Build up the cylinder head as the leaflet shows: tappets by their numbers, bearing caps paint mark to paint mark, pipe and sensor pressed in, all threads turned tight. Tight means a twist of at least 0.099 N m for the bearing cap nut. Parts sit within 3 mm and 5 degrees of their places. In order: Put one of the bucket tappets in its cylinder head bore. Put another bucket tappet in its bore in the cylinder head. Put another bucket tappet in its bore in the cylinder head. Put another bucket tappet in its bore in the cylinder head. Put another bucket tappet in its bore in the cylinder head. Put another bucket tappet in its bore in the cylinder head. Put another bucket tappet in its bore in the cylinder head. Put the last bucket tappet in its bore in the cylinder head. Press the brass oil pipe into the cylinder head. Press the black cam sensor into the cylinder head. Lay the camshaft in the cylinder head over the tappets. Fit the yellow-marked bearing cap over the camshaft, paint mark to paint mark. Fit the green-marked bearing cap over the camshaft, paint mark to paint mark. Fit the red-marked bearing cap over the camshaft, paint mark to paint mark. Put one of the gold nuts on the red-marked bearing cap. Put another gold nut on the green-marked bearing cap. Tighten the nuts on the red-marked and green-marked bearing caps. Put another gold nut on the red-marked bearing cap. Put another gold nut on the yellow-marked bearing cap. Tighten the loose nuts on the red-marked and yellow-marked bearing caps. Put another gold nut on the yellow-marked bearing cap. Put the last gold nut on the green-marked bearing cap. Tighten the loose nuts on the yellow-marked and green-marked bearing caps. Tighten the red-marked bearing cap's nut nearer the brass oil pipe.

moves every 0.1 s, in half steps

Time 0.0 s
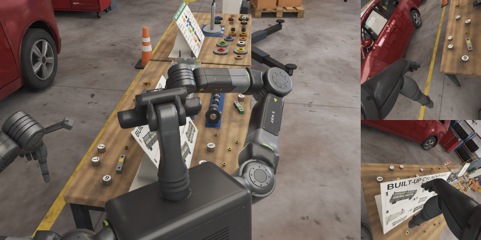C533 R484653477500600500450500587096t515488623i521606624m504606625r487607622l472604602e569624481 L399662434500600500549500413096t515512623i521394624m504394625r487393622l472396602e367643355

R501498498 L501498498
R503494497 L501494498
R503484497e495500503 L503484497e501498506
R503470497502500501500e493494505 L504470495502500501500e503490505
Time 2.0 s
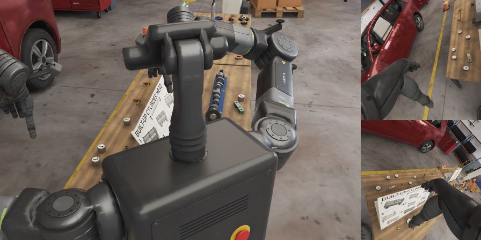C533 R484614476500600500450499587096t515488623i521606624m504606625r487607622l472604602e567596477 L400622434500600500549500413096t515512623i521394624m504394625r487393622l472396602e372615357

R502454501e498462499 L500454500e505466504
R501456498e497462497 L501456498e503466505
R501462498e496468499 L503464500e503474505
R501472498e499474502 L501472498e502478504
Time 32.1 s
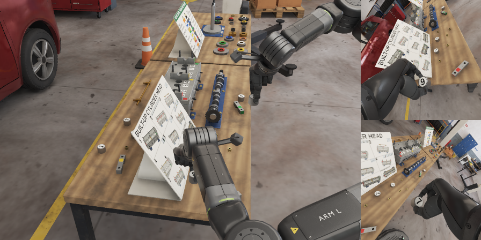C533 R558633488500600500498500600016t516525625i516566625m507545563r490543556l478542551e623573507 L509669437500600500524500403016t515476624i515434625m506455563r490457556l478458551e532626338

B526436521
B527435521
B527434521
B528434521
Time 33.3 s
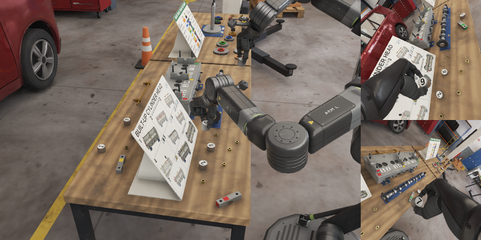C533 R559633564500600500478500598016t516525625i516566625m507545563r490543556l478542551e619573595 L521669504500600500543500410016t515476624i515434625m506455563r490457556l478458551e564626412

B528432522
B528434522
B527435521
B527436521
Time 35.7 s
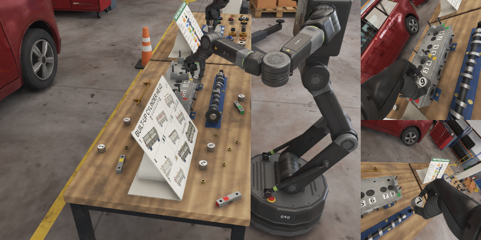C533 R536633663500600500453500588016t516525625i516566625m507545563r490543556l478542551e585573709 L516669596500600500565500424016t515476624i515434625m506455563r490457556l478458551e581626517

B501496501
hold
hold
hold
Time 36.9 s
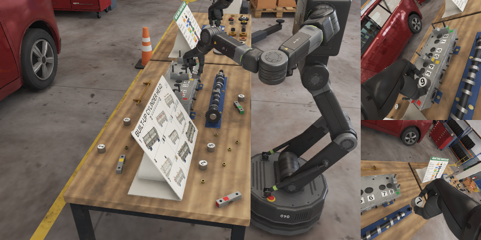C533 R542633663500600500452500588016t516525625i516566625m507545563r490543556l478542551e587570710 L514663600500600501571500429016t515476624i515434625m506455563r490457556l478458551e580624520

R577496490e522454495 L478450582500468500500
R566498492e519460492 L470464601499466502500
R547498496e517466488 L466478609499466502500
R524498499e512478492 L468494610499466502500
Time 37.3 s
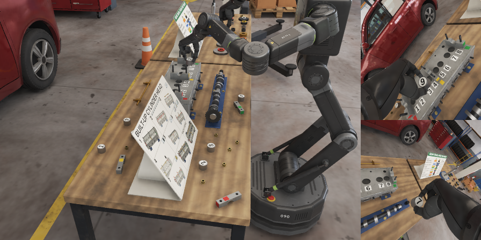C533 R554633661499600500453500588016t516525625i516566625m507545563r490543556l478542551e591561709 L507657621500600501586500449016t515476624i515434625m506455563r490457556l478458551e567623537

L469508609499464502500
L471528600499464502500
L475552588500464500500
R503498500500498500500 L483574563500468500500
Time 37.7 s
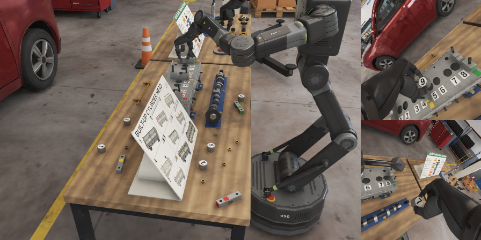C533 R554633661500600500452500588016t516525625i516566625m507545563r490543556l478542551e592560708 L501665641501600500596499473016t515476624i515434625m506455563r490457556l478458551e560626561

L491584537499476502500
L499572514499486502500
L502550501500494503500e505518509
L501524498
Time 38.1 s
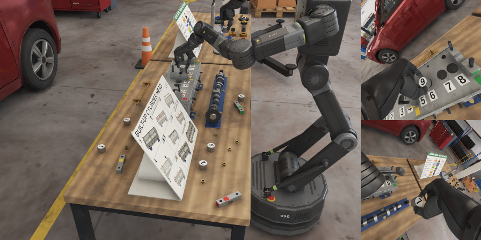C533 R554633661500600500452500588016t516525625i516566625m507545563r490543556l478542551e592560708 L500679644500600500598500482016t515476624i515434625m506455563r490457556l478458551e561632569

L501508498
L503500500500500500500
hold
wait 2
R504498498
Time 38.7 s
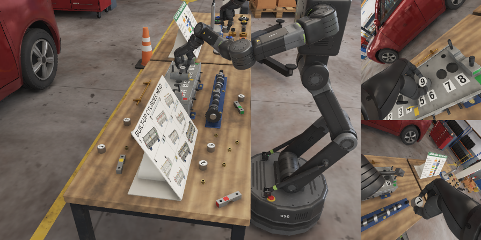C533 R554633661500600500452500588016t516525625i516566625m507545563r490543556l478542551e592560708 L500680644500600500598500482016t515476624i515434625m506455563r490457556l478458551e561633569

R505498497
hold
hold
hold
L498500499
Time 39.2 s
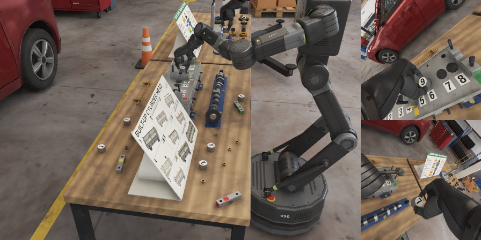C533 R555633660500600500452500588016t516525625i516566625m507545563r490543556l478542551e592560708 L500680644500600500598500482016t515476624i515434625m506455563r490457556l478458551e561633569

L495504496
L497508497
L498512499
L500516500
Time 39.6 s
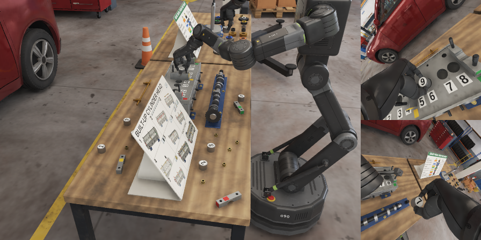C533 R554633660500600500452500588016t516525625i516566625m507545563r490543556l478542551e592560708 L499682644500600500598500482016t515476624i515434625m506455563r490457556l478458551e562633569

L501520498
L501512498
hold
L501498498
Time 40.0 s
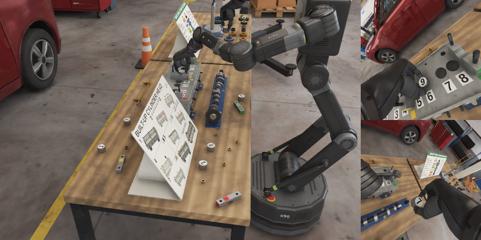C533 R555633661500600500452500588016t516525625i516566625m507545563r490543556l478542551e592560708 L499685644500600500598500482016t515476624i515434625m506455563r490457556l478458551e562635570

hold
Lt500487497i502513497
L501498498500498500500t500496499i501504499
Lt500501500i500499500
Lt500501500i500499500
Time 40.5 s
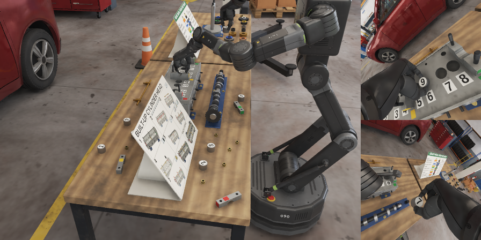C533 R555633661500600500452500588016t516525625i516566625m507545563r490543556l478542551e592560708 L499685644500600500599500483019t515478624i515433626m506455563r490457556l478458551e562635570

Lt500501500i500498500
L503496500500502500500t500502500i500497500
L503490500t500505500i500492500m500500502r500501502l500501501
L501470498t500510500i500486500m500501506r500503503
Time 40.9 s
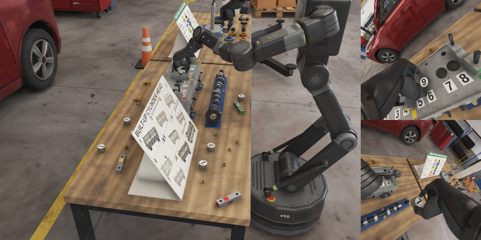C533 R554633660500600500452500588016t516525625i516566625m507545563r490543556l478542551e592560708 L499683644500600500598500482025t515482624i515427626m506455564r490458557l478459551e562635569

L502448494500502500500t500513500i500485500m500502507r500502506l501502505
L504426475500508500500t500508500i500491500m500501507r500501504l501501503
L506416451500514500500m500500505l501501505
L507422424500518500500m500500504r500499504l500501504e501464419
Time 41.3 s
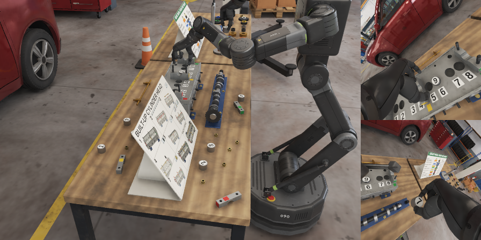C533 R555633661500600500452500588016t516525625i516566625m507545563r490543556l478542551e592560708 L499668636499600500597501475040t514491624i515416626m506457572r490460562l479461556e561629562

R500498497 L511438406500518500500m500500502r500500504e511468406
R484510497500492500500 L512452396500518500500m500500501
R467524499500484500500t503518495 L511464394501518498500r500500502l500500501
R448540501500474500500 L510474392500518497500
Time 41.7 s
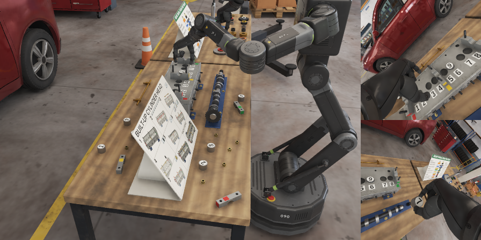C533 R549637660500600500445500583016t516525625i516566625m507545563r490543556l478542551e590562708 L501659614499600500593501463040t515492624i515416626m506457574r490460566l478461559e565624542

R432548499500468500500 L510480398498516499500
R424554498499464502500 L510486421498512499500
R424556498499462502500e480542502 L507490447500510500500
R425556501499462502500e483540502 L506494474
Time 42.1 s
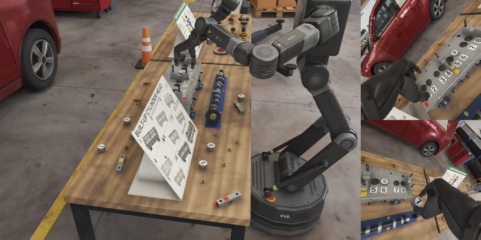C533 R533649659501600500425501566016t517525625i516566625m507545563r490543556l478542551e586571709 L503657598499600500589500455040t515492624i515416626m506457574r490460566l478461559e573622528

R425556501500462503500e480550502 L503496493
R424556498500462503500e478570511
R426558499499462502500
R425560501499462502500
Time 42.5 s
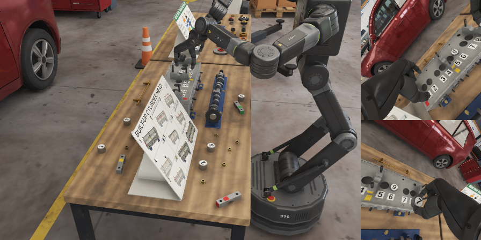C533 R516662659501600501410501543016t517525625i516566625m507545563r490543556l478542551e581584710 L503657598500600500589500454040t515492624i515416626m506457574r490460566l478461559e573622527

R427558498497462503500
R436560497497464503500t500518495
R447560499500470503500
R469552501500480503500
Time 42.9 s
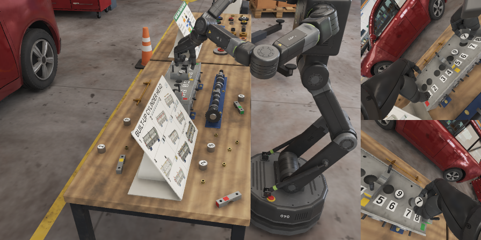C533 R503676658501600501402501520016t516525624i516566625m507545563r490543556l478542551e579596708 L503657598500600500589500455040t515492624i515416626m506457574r490460566l478461559e573622527

R489538501
R500518503
R503504503499500502500
hold
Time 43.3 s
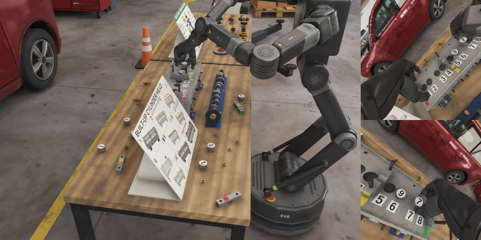C533 R503680658500600500402500518016t516525624i516566625m507545563r490543556l478542551e578600707 L503657598500600500589500455040t515492624i515416626m506457574r490460566l478461559e573622527

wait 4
R503496503
hold
hold
hold
R499502504
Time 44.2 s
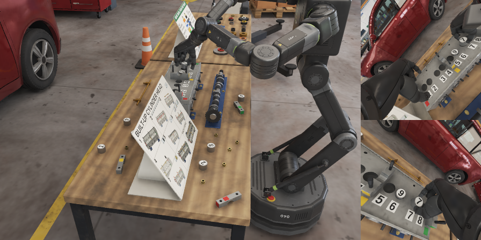C533 R502680658500600500402500518016t516525624i516566625m507545563r490543556l478542551e578600707 L503657598500600500589500455040t515492624i515416626m506457574r490460566l478461559e573622527

R498506506
R499508507
R501510506
R502516504
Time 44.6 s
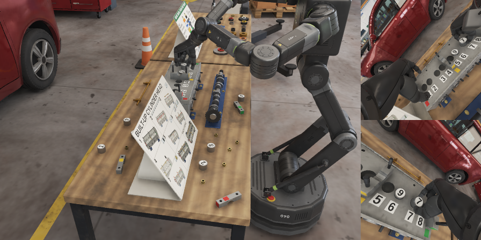C533 R502682659500600500402500518016t516524624i516566625m507545563r490543556l478542551e578602707 L503657598500600500589500455040t515492624i515416626m506457574r490460566l478461559e573622527

R502520501
R502514501
hold
hold
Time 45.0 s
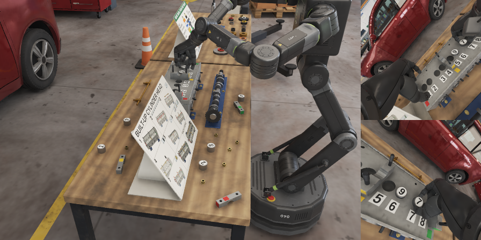C533 R502685659500600500402500518016t516524624i516566625m507545563r490543556l478542551e578604707 L503657598500600500589500455040t515492624i515416626m506457574r490460566l478461559e573622527

Rt501509498i501491498 L505494491500492500500
R503498503500498500500t500499500i500499500 L507492475500482500500
Ri500501500 L510500456500472500500
R502498501500500500500t500499500i500502500 L511512439500464500500
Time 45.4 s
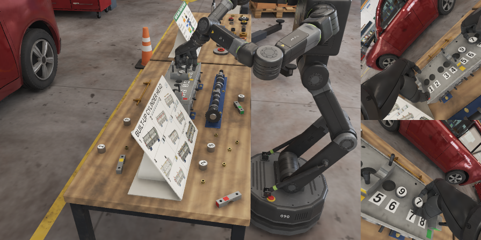C533 R502685659500600500401500517019t516522625i516567626m507545563r490543556l478542551e578604707 L504657591500600500595500469040t515492624i515416626m506457574r490460566l478461559e576622524

R502496501t500499500i500503500 L512522430500462500500e529496464
R503492500t500498500i500503500 L514526429500462500500
R506472499t500493500i500509500m500499504r500498504l500499501 L514528429500462500500
R515454497500498500500t500488500i500513500m500498507r500499503l501498505 L515530427498462499500
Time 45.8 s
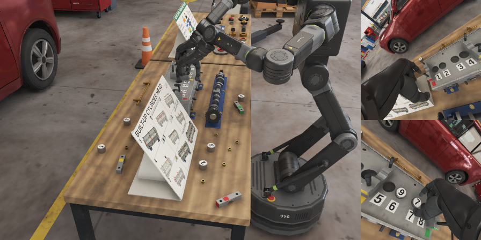C533 R502681659500600500401500517027t516517625i516574626m507544565r490542558l478541552e578603707 L506663575500600500600500497040t515492624i515416626m506457574r490460566l478461559e583622516

R545454482500494500500i499513500m500498507r500498507l500499504 L515530427498462499500
R577466465500490500500m500500506r500500504l500499503e509464520 L513532426500460500500
R595484456500488500500m500500505r500500504l500500502e507470513 L513532426500462500500
R602502454498488499500r500500502e505482509 L515534424498462499500
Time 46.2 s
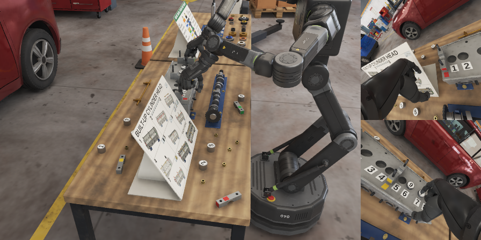C533 R515675652499600500401499511040t516509625i515584626m507543572r490541563l478540556e580596712 L508670561500600501598500522040t515492624i515416626m506457574r490460566l478461559e589622510

R603514452498488499500r500500502l501500502 L513536423498460499500
R602520454500488500500t499500500 L513534426499462502500
R600524452500490500500r500499501l500500502e492512481 L513532426499462502500
R600526452500490497500r500499501e490528484 L513532426500462500500
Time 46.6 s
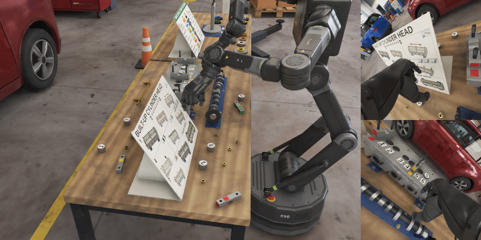C533 R540680641499600500400499502040t515509625i515585626m507543574r490541565l478540559e580596711 L511679543500600500585500552040t515492624i515416626m506457574r490460566l478461559e595623507

R600528452500488497500r500499501e493550487 L513532426498462499500
R599530454500488500500l501499501e490548477 L513532426498462499500
R596534457500490500500e489544463 L513534426500460500500
R596542457501490498500e493572464 L513536426500460500500
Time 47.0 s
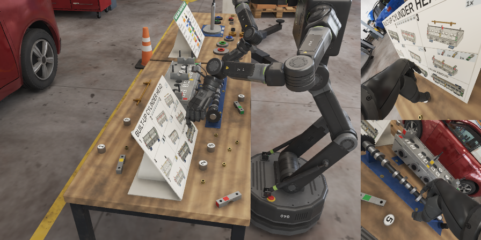C533 R558687632500600500400500495040t515509625i515585626m507543574r490540566l479539560e578606706 L514686528500600500569499572040t515492624i515416626m506457574r490460566l478461559e598623505

R588546458500490500500e499582466 L512530425499462502500
R577556465500490500500e507592472 L513532426497462500500
R552552477500492500500e511576480 L513532426498462499500
R527544489498494499500e513558493 L514532429500462500500
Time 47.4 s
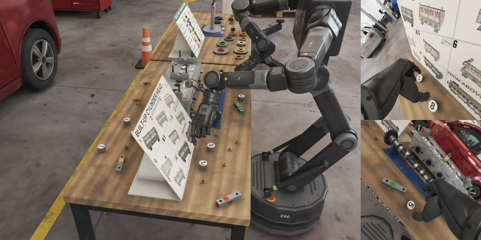C533 R574699624500600500401500487040t515509625i515585626m507543574r490540566l479539560e579624700 L516694509501600500543500590040t515492624i515416626m506457574r490460566l478461559e599625505

R510524498e510532498 L514532429500462500500
R504508501 L511530432500464500500
L510522446499472502500
L507514462499480502500
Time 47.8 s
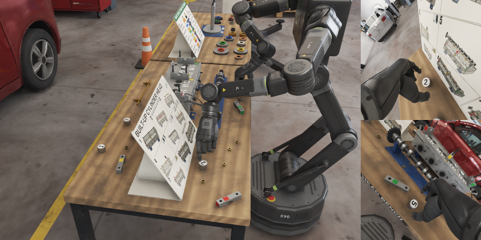C533 R575701623500600500401500486040t515509625i515585626m507543574r490540566l479539560e580628701 L518700496500600500520500598040t515492624i515416626m506457574r490460566l478461559e598627506

L504506483
hold
L503496503498500499500
hold
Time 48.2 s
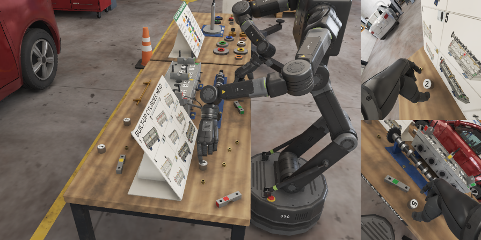C533 R575701623500600500401500486040t515509625i515585626m507543574r490540566l479539560e580628701 L519701495500600500518500598040t515492624i515416626m506457574r490460566l478461559e598628506

hold
L506506499t500497500i500502500
L507516498t500495500i500504500
L506522499t500495500i500504500
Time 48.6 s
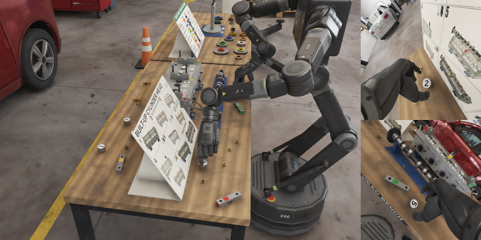C533 R575701623500600500401500486040t515509625i515585626m507543574r490540566l479539560e580628701 L519704494501600500518500598036t515488624i515418626m506457574r490460566l478461559e598629507

L504522501t500496500i500504500
L506522502t500496500i500505500
L504520501i500505500
L502516501500500503500t501496500i500506500
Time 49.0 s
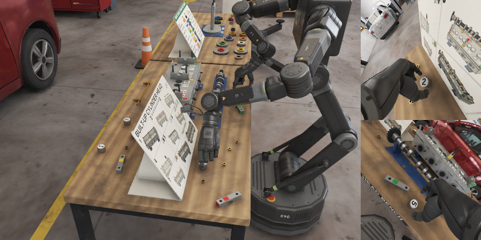C533 R575701623500600500401500486040t515509625i515585626m507543574r490540566l479539560e580628701 L520709494500600500518500598028t515484624i515424626m506457574r490460566l478461559e597631508

L502512501t501496500i500506500
L502506501t500496500i500506500
Lt500496500i500506500
Lt500496500i500506500
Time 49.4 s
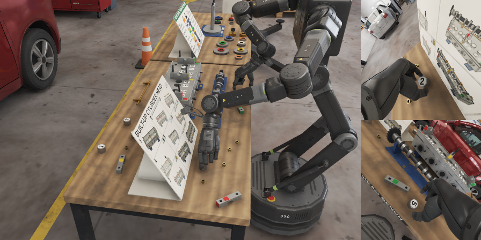C533 R575701623500600500401500486040t515509625i515585626m507543574r490540566l479539560e580628701 L520711494500600500518500598020t515479624i515431626m506457574r490460566l478461559e597632508

Lt500496500i500507500
Lt500496500i500504499
Li500505498
Lt501490498i502511497m500500498r500500498l501499498
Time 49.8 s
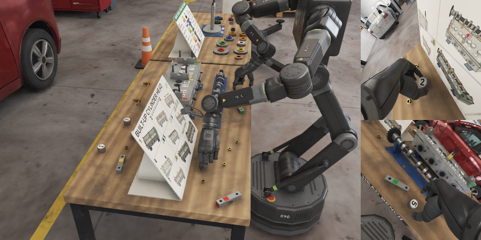C533 R575701623500600500401500486040t515509625i515585626m507543574r490540566l479539560e580628701 L520711494499600500518500598018t515478625i515434625m506457574r490460566l478461559e597632508

Lt501484496i502517495m500500497r500500497
Lt501482496m500500497l501499497
Lt501482496i503518495m500500497r500500497
L503492503m500500497r500500497l500500498
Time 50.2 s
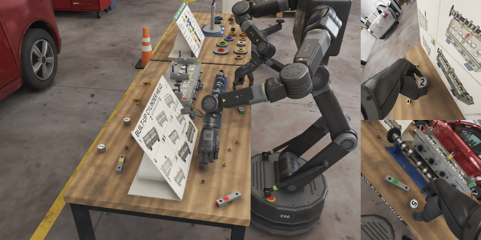C533 R575701623500600500401500486040t515509625i515585626m507543574r490540566l479539560e580628701 L520711494500600500518500598016t515477624i515435626m507457570r491459562l479460556e597632508

L503486503m500500497l500500498
L502466501500502500500m500500497r499500497l500500498
L501446506500506500500e508468483
L498422519500516500500t502482495i502517494m500500497r500499497l500499498
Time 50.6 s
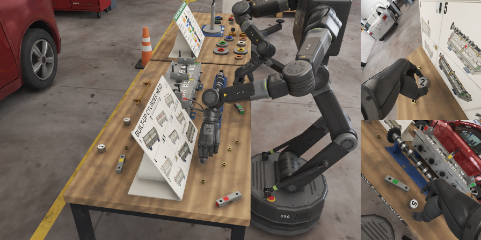C533 R575701623500600500401500486040t515509625i515585626m507543574r490540566l479539560e580628701 L519703495500600500521500598016t515477624i516435626m507456566r490460559l479460554e598628506

L493406538500524500500
L488408557500530500500
L482418573500534500500t502482496m500499498r500499498l500499498
L478428582500536500500
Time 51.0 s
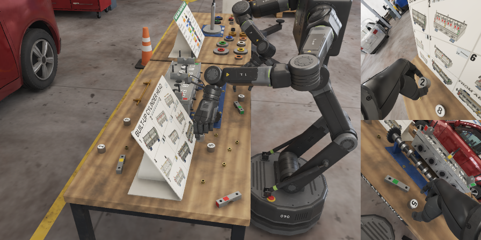C533 R575701624500600500401500486040t515509625i515585626m507543574r490540566l479539560e580628701 L516684508499600500543500590017t515477624i516435625m507456564r490458557l478458551e601621503

L475436588500536500500
L475444595500536500500
L475450598500534500500
L477452599501534498500
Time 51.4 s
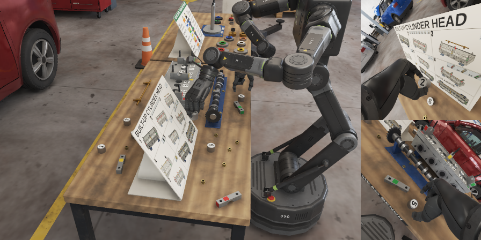C533 R575701623500600500401500486040t515509625i515585626m507543574r490540566l479539560e580628701 L511674525499600500563500578017t515477624i516436625m507455563r490458556l478458551e596621505

L475454601501536498500e461500525
L474456600500536500500e459498529
L474458600500534500500e458500533
L475458601500534500500e458502536
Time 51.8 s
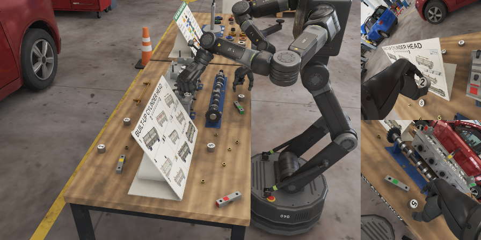C533 R575701623500600500401500486040t515509625i515585626m507543574r490540566l479539560e580628701 L504664549500600500583500556017t515477624i516436625m507455563r490458556l478458551e587622512

L475456601500534500500e455498540
L476458604500536500500
L474462602502536501500
L477472599502536501500
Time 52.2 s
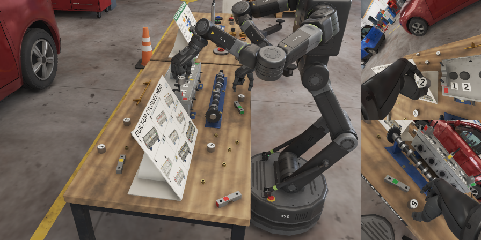C533 R575701624500600500401500486040t515509625i515585626m507543574r490540566l479539560e580628700 L498657571500600500595500533017t515477624i516436625m507455563r490458556l478458551e577621521

L476482596502538501500
L478496590499538502500
L481514585499538502500t503481495i502516495r499499500
L484540574502538501500e484514533
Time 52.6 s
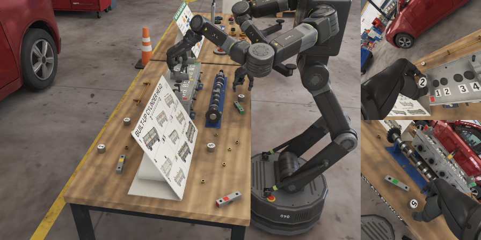C533 R575701624500600500401500486040t515509625i515585626m507543574r490540566l479539560e580628700 L493658590500600499600500505017t516477624i515436625m507455563r490458556l478458551e570623532

L487562561502536501500
L491578539502532501500
L495586522500524500500
L501572508500514500500
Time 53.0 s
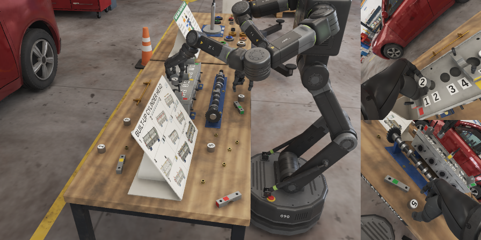C533 R575701623500600500401500486040t515509625i515585626m507543574r490540566l479539560e580628700 L491675597501600499599499484017t516477624i515435625m507455563r490457556l478458551e569629536

L503548503
L503520500
L503504500502500501500
hold
